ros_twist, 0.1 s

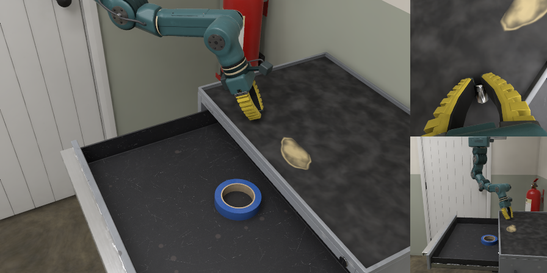R 261 -392 118, 32 -29 -90, -67 -74 0, 11. Base. Camera -286 -1164 812, 35 69 -64, 89 -45 0

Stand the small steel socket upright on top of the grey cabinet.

twist: {linear: {x: 0.000, y: 0.000, z: 0.000}, angular: {x: 0.00, y: 0.00, z: 0.00}}
gripper: {position: 0.009}
cmd_vel: {linear: {x: 0.000, y: 0.000}, angular: {z: 0.00}}
